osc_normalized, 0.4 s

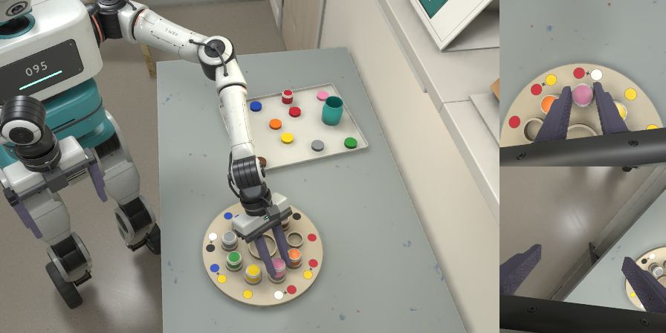R 466 -100 313, 0 0 -100, 0 100 0, 128. L 723 241 78, 47 0 -88, -1 -100 0, 35. Camera 1108 -157 1123, -49 39 -78, 62 79 1

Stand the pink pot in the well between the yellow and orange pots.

[0.000, 0.001, 0.000, 0.000, 0.000, 0.000, -1.00, -0.001, 0.000, -0.093, 0.000, 0.000, 0.000, 0.55]
